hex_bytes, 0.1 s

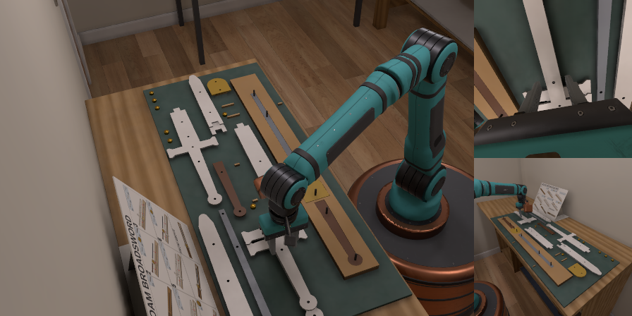R 56 1112 803, 0 100 0, -94 0 -33, 47. Base. Camera 1167, -4 70 71, 100 5 0

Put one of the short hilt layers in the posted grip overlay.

7FE80383380080080091C800800800
